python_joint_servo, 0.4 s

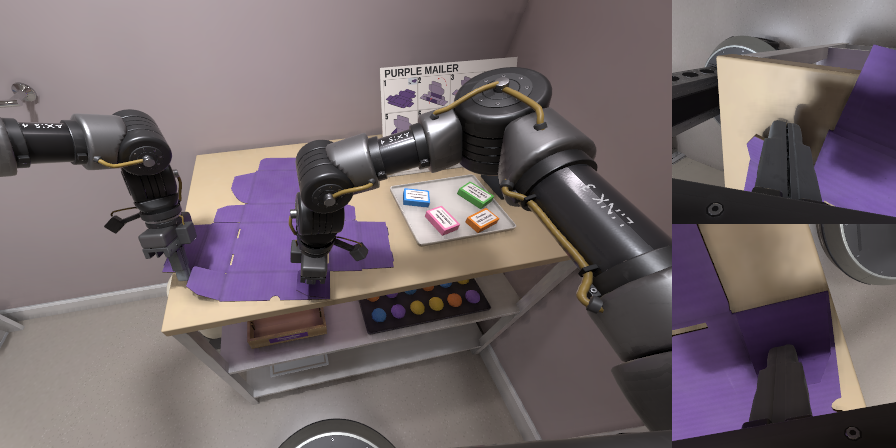R joints 95 0 -110 97 -63 1 100, 456 28 861, 0 13 -99, -100 5 0, 0. L joints 101 32 -123 90 -74 31 52, 470 296 884, -40 -5 -91, 92 -4 -40, 0. Torso joints 716. Base. Head -4 49. Camera 126 -5 1409, 66 -4 -75, -7 -100 0
right.servo_j([1.654, -0.006, -1.915, 1.698, -1.094, 0.021, 1.746])
right.gripper.move(0.000)
left.servo_j([1.762, 0.551, -2.146, 1.573, -1.300, 0.535, 0.912])
left.gripper.move(0.000)
torso.move(0.716)
base.move(0.000, 0.000, 0.000)
head.move(-0.065, 0.849)

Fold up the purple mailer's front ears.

right.servo_j([1.643, -0.011, -1.920, 1.684, -1.084, 0.018, 1.735])
left.servo_j([1.738, 0.757, -1.972, 1.807, -1.104, 0.418, 1.055])
left.gripper.move(0.005)
base.move(0.000, 0.000, -0.001)
